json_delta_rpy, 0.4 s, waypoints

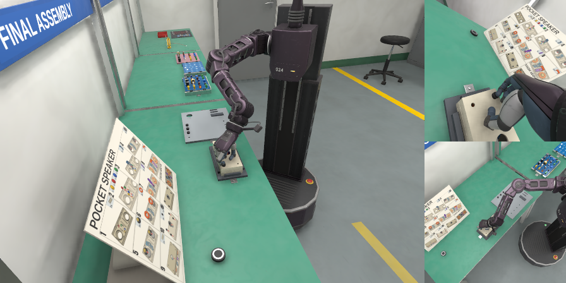R 638 -52 36, 3 0 -100, 96 -29 3, 14, tips 14 21 91, 14 58 90, 5 36 62, -8 34 55, -18 33 50. Base. Camera 1288 281 624, -71 -42 -56, -48 87 -5

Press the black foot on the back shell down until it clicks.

{"arm": {"position": {"x": -20.5, "y": -33.6, "z": 27.2}, "rotation": {"roll": -0.1, "pitch": 1.9, "yaw": 0.1}, "grip": 0.19, "thumb": {"thumb_x": 0.0, "thumb_y": -0.1, "thumb_z": 0.0}, "index": {"index_x": -1.8, "index_y": 2.6, "index_z": 7.1}, "middle": {"middle_x": 0.0, "middle_y": 0.1, "middle_z": -0.2}, "ring": {"ring_x": 0.0, "ring_y": 0.2, "ring_z": -0.7}, "little": {"little_x": -0.1, "little_y": 0.3, "little_z": -0.2}}, "base": {"forward": 0.0, "left": -0.1, "turn_left": 0.0}}
